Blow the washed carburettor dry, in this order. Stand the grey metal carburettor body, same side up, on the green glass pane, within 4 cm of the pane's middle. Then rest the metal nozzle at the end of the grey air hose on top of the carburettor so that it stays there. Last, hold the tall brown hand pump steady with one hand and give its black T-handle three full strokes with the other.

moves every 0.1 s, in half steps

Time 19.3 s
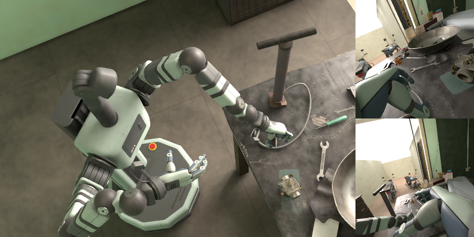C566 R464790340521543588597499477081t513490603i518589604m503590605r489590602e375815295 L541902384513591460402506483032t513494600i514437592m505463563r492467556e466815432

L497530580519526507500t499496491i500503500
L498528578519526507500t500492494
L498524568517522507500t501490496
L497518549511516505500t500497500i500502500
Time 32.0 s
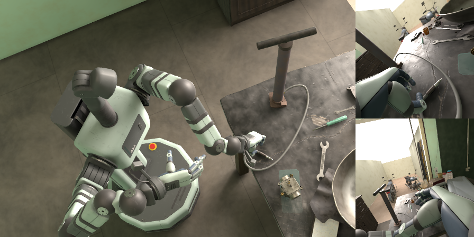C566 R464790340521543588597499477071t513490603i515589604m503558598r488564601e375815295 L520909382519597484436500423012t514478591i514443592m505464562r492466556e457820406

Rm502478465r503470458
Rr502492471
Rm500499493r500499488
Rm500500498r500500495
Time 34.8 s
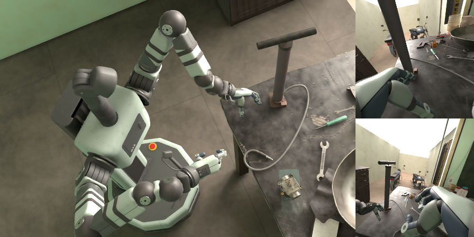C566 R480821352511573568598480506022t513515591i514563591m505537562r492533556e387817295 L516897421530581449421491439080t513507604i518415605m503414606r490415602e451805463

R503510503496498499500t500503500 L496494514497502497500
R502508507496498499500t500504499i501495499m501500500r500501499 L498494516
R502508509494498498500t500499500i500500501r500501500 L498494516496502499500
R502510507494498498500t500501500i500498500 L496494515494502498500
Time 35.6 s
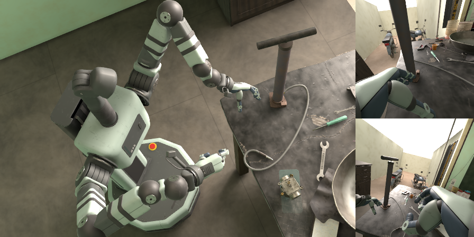C566 R482826353510577563597478512017t513519590i514560592m506536562r492534556e389817296 L515895425529577444418490443080t513507604i518415605m503414606r490415602e450812480

R504510507496498499500 L502488517495502495500e537650624
R508516510492496498500 L505480543494498492500e514664611
R511526513489494495500 L501478550491502494500e489670594
R513532514489492495500 L498480547489504493500e479676569
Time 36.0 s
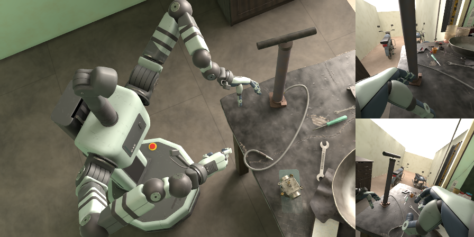C566 R484831355509580559596477516017t513519590i514560592m506536562r492534556e391817297 L515892432531573439417490446080t513507604i518415605m503414606r490415602e452847505

R513534512487492494500 L496482545488504491500e478666537
R518538511485492494500 L497482551488506491500e469654516
R522550518481488493500 L497474564484510490500e450644507
R528564526475486491500 L499468581478512488500e435624501
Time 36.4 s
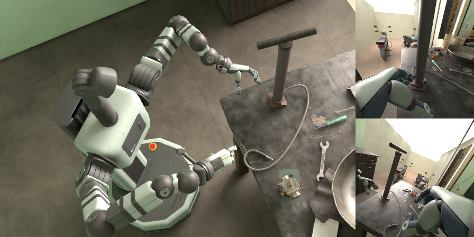C566 R489840358509586550594475526017t513519590i514560592m506536562r492534556e396817300 L515888442531565430413490452080t513507604i518415605m503414606r490415602e445881510

R533574530472484488500 L501462587475512485500e430592500
R535576530472482488500 L504456584474514483500e435552503
R535576530472482488500 L509452573474516483500e450522507
R536578528472484488500 L514448562474516483500e466502510
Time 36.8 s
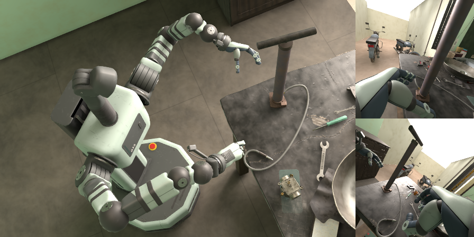C566 R497857365511594532587475543017t513519590i514560592m506536562r492534556e406818306 L516878460528546416407492464080t513507604i518415605m503414606r490415602e431895511

R536578528470484488500 L522446547474516483500e480484511
R535578530470482490500 L530444535473516484500e495474511
R535578532472482490500 L540438519473516484500e517470507
R533580530472482488500 L549434501473516484500
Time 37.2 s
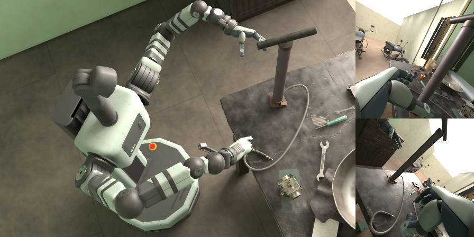C566 R505874371515598513578480559017t513519590i514560592m506536562r492534556e417820316 L523866468522524405403497477080t513507604i518415605m503414606r490415602e430890513

R533578530470482488500 L557432480475514485500
R533578530470484488500 L563430465478512488500e546442500
R533578530472484488500 L559436458484508491500
R533578530472482488500e547542556 L551446456488506493500
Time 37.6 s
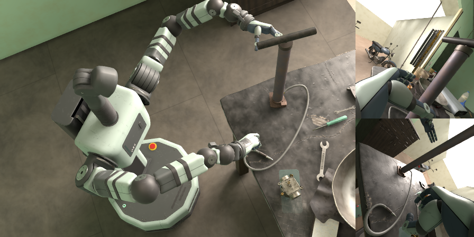C566 R514891377523597494568488572017t513519590i514560592m506536562r492534556e427825328 L536851462514508401401503486080t513507604i518415605m503414606r490415602e440879512

R532576529472482488500 L538456465491504494500
R530572527474484489500 L525472476
R521554520479488492500 L509484488498500499500
R513536514485492494500 L499492496
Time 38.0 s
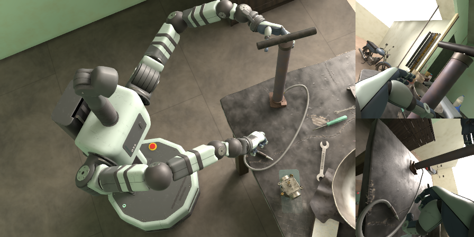C566 R521906382532593479558498581017t513519590i514560592m506536562r492534556e435834339 L543845457512504401401505488080t513507604i518415605m503414606r490415602e446872511

R504518507
hold
hold
hold
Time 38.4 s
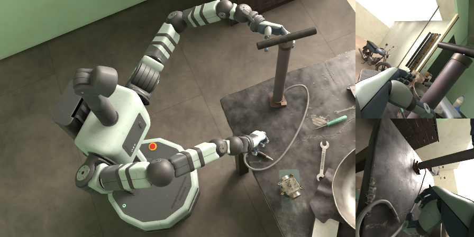C566 R522909383533591477557500582017t513519590i514560592m506536562r492534556e436835342 L543844456512504401401505488080t513507604i518415605m503414606r490415602e446872511

hold
hold
R496498499 L494498498
R495496497
R495496497
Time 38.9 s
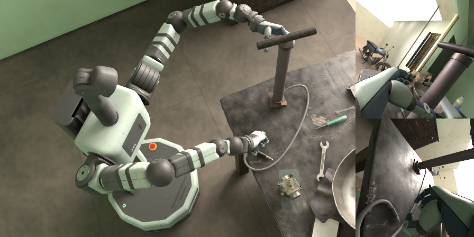C566 R522909383533591477557500582017t513519590i514560592m506536562r492534556e436835341 L543845456512504401401505488080t513507604i518415605m503414606r490415602e446872511

hold
hold
R494518500 L497498481
R492538500 L498498462498500499500
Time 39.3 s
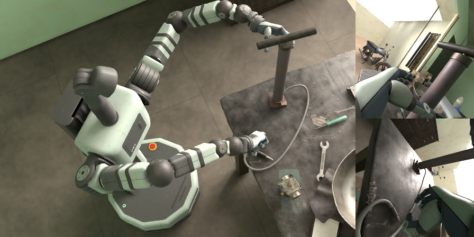C566 R521910383533591477557500582017t513519590i514560592m506536562r492534556e436836341 L543845455512504401401505488080t513507604i518415605m503414606r490415602e446872511

R490550497500498500500 L500498444
R492548498 L503498436t500498500r500502500
R494542500 L504498439t500495500i500504500m500504500r500505500
R496532499 L501498449t500492500i500508500m500508500r500505500
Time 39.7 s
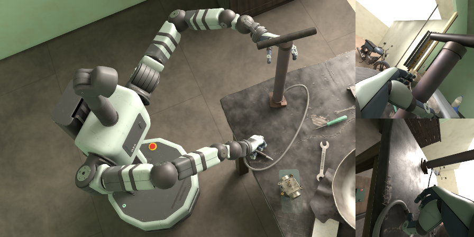C566 R520920383533591477556500583017t513519590i514560592m506536562r492534556e438841341 L544845443512503401401505488077t513505605i518416606m503415606r490417602e448868510

R496516499 L500498454t499496500i500510500m500510500r500505500
L501498457t499496500i500503500m500504500r500506500
L500496463t500496500i500503500m500504500
R498498499 L500498471t500492500i500502500m500501499
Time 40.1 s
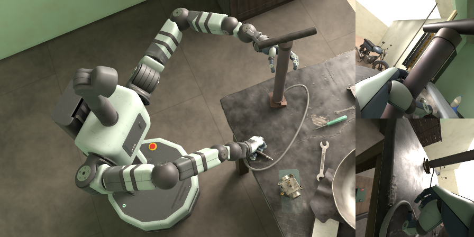C566 R520923383534591477556500583017t513519590i514560592m506536562r492534556e438842341 L545845434512503401401505488063t512499605i518423606m503423606r490423602e451863508

L498498483t500500499i500499500
Lt500499500i500499500
Lt500501500i500501500m500501500
Lt500498500i500500499m500502500r500502500
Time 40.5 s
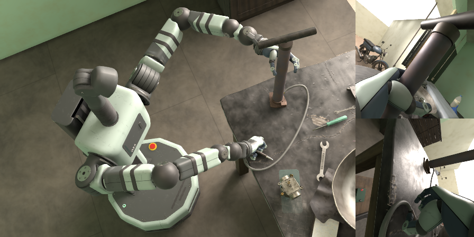C566 R520923383534591477556500583017t513519590i514560592m506536562r492534556e438842341 L546845431512503401401505488059t513496604i518424606m503424605r490424602e452862508

R496498499 Lt500495500i500503500m500505501r500505500
Li500504500m500505500r500505500
Lt500495500i500505500m500505500r500505500
Lt500495500i500504500m500505500r500505500
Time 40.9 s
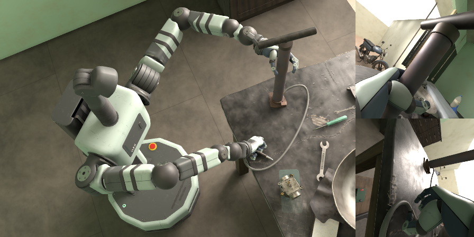C566 R520923383534591477556500583017t513519590i514560592m506536562r492534556e438842341 L546845431512503401401505488049t513491604i518429605m504430605r490430602e452862508

Li500504500m500505500r500505500
Lt500496500i500505500m500505500r500505500
Lt500496500i500505500m500505500r500505500
Lt500496500i500505500m500505500r499505500
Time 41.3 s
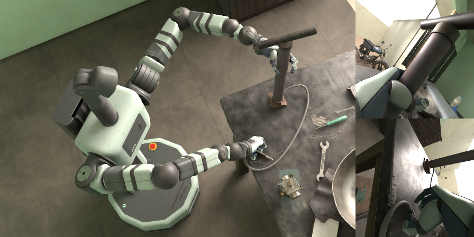C566 R520923383534591477556500583017t513519590i514560592m506536562r492534556e438842341 L546845432512503401401505488039t513486604i518434605m504436605r490436602e452862508

Lt500496500i500505500m500505500r499505500
Lt500496500i500505500m500505500r500505500
Lt500496500i500506500m500505500r500505500
Lt500496500i500505500m500505500r500505500
